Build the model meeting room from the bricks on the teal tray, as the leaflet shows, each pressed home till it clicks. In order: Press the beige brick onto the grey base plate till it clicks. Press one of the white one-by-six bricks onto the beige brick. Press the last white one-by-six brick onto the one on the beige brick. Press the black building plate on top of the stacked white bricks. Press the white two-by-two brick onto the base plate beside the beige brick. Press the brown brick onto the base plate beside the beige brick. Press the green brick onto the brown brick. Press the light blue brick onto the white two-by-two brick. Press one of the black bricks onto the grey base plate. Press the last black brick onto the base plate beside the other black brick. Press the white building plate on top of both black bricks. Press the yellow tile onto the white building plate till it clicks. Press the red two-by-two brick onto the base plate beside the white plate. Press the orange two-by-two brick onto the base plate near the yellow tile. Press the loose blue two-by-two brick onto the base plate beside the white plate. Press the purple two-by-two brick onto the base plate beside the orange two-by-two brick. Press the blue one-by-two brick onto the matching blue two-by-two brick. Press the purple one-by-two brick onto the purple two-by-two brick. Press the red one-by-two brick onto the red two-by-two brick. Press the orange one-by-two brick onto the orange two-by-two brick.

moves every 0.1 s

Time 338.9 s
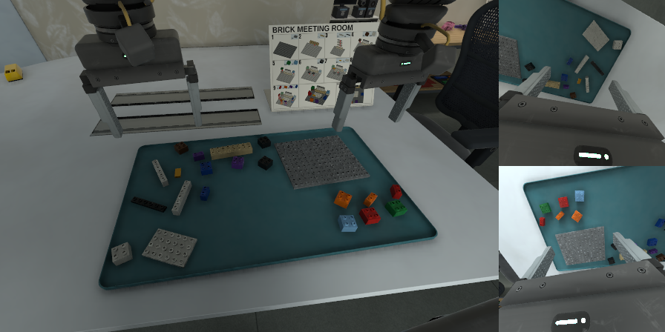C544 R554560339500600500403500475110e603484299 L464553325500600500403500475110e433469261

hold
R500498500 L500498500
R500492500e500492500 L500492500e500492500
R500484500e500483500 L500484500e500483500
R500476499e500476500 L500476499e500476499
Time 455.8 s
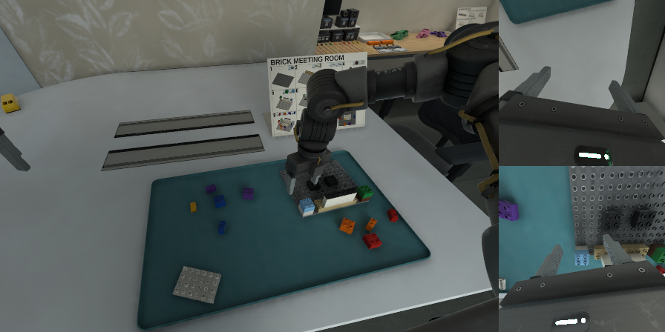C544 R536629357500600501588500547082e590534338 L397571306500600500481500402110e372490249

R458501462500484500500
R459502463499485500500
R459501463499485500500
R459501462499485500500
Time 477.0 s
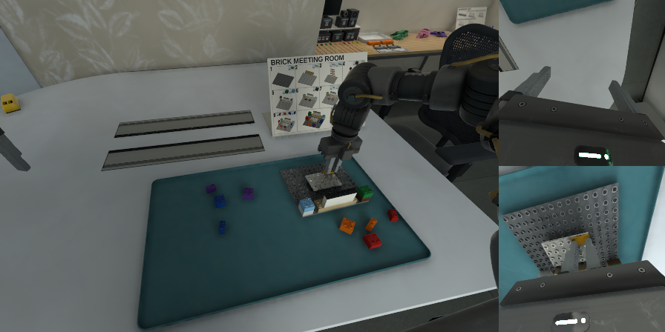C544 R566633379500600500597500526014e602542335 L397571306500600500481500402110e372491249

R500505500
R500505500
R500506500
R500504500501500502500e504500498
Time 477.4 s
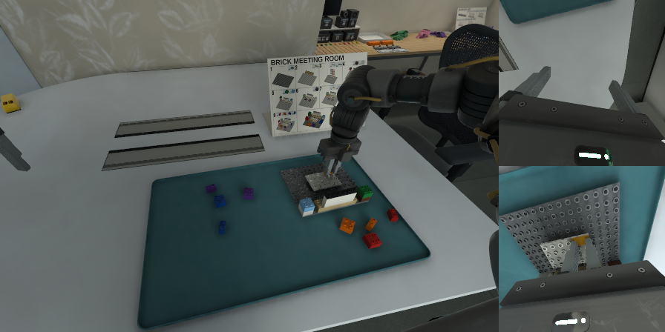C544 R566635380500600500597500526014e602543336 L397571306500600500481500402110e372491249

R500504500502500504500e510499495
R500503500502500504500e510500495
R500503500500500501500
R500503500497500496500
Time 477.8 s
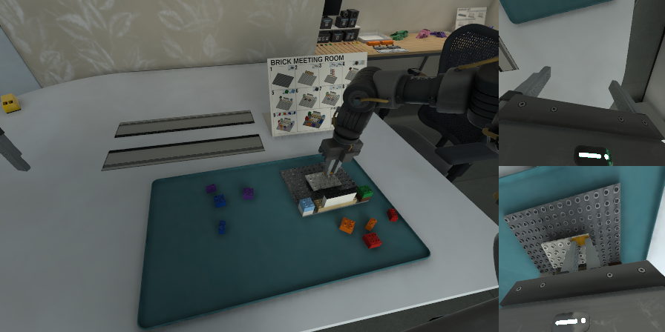C544 R566634380496600503597503526014e604542334 L397571306500600500481500402110e372491249

R500504500495500492500
R500503500496500493500
hold
R500503500500500501500
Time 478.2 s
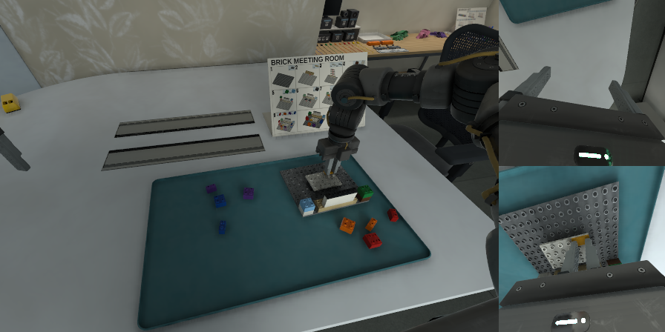C544 R566634380505600498597496526014e598541337 L397571306500600500481500402110e372490249

R500503500501500503500
R500502500501499503500
R500501500501499503500
hold
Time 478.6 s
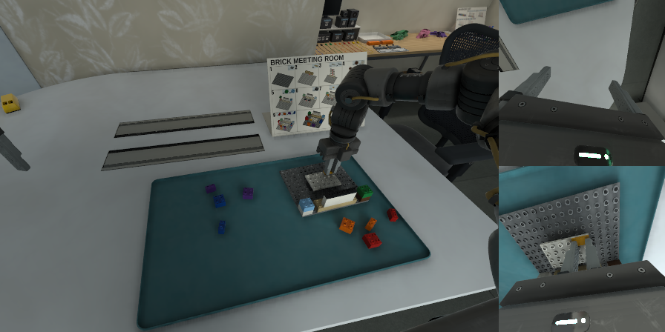C544 R566634379501600500596500526014e600541336 L397571306500600500481500402110e372490249

hold
hold
R500490499500500500536
R501479496
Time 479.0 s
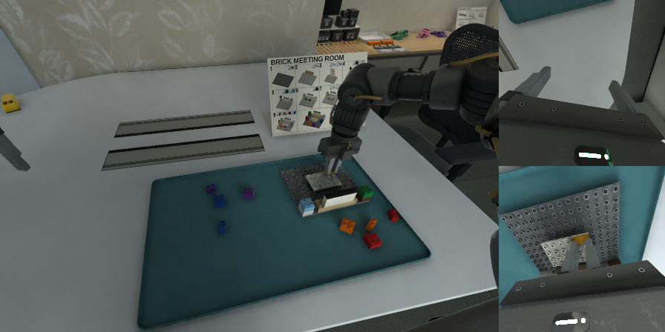C544 R566632379500600500596500526015e601541335 L397571306500600500481500402110e372490249

R504471484500501500500
R508473470
R512481456e532482478
R516491448500501500500e534486475
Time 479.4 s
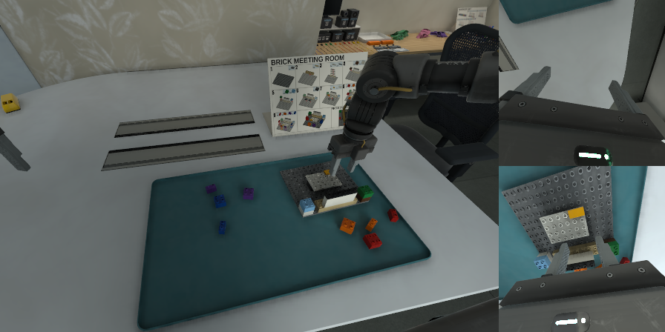C544 R569623366500600500597500525050e610535329 L397572306500600500481500402110e372491249

R516499444
R516502444
R516502444
R515502444499501500500
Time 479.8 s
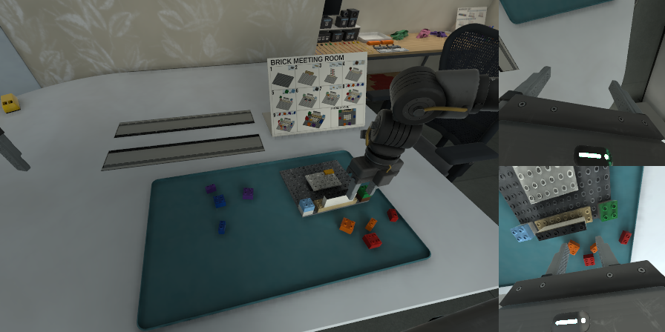C544 R576623344500600501597500525050e624535318 L397571306500600500481500402110e372490249

R515504444
R514508447e526510475
R512512458e518510481
R508515471e510509489
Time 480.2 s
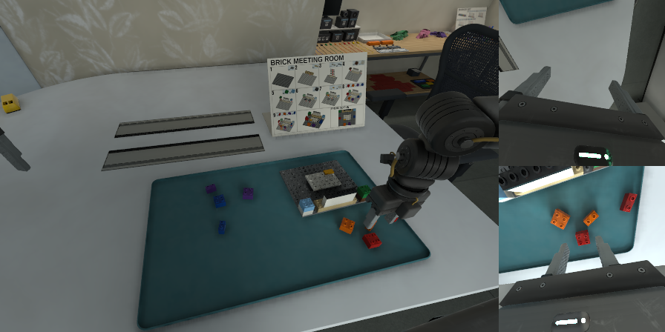C544 R581627326500600501597500524050e634539309 L397571306500600500481500402110e372490249

R504515485499501500500
R501511494
R500506499
hold
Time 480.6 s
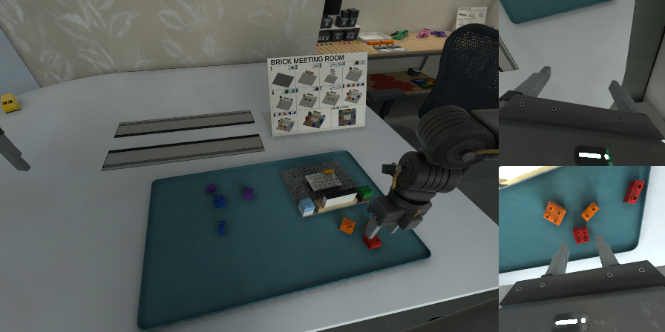C544 R582631323500600500597500523050e636541307 L397571306500600500481500402110e372490249

hold
hold
R499509501
R499518503
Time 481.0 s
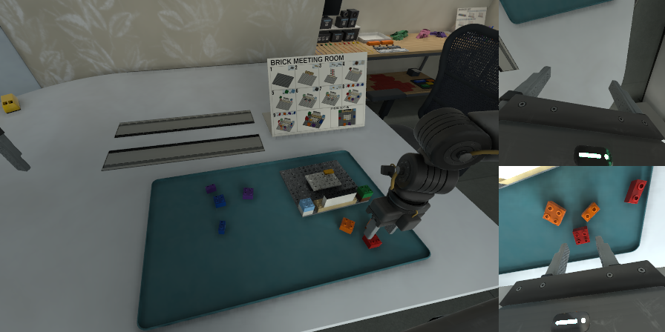C544 R581633323500600500597500523050e636542308 L397571306500600500481500402110e372491249

R499523502
R500522501
R500517500
R500511500
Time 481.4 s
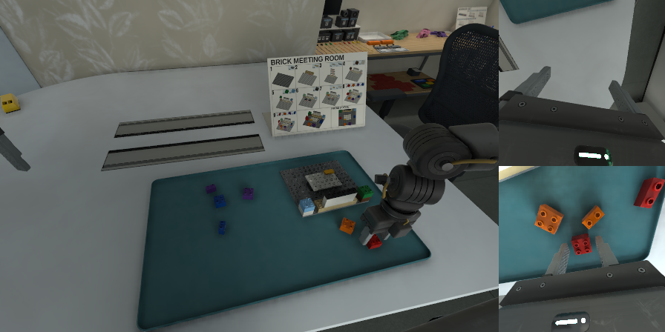C544 R581641323500600500597500523050e634546310 L397571306500600500481500402110e372490249

R500505500
hold
hold
R500500500500500500460
R500500500500500500460
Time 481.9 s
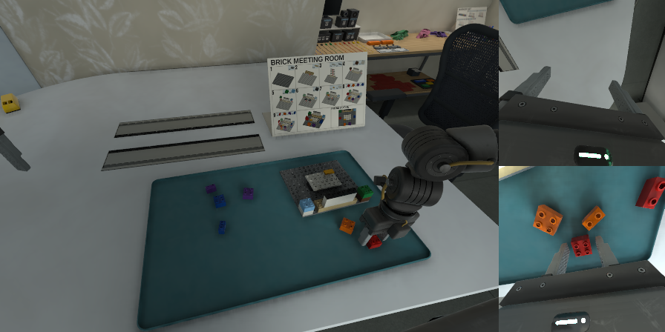C544 R581642324500600500597500523050e634547311 L397571306500600500481500402110e372490249

R500500500500500500460
R500500500500500500460
R500500499500500500469
hold
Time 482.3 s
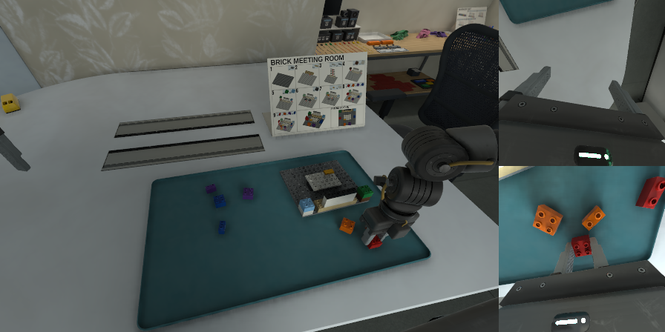C544 R581642323500600500597500523030e634547311 L397571306500600500481500402110e372491249

hold
hold
R500490500
R500478501
R500465504
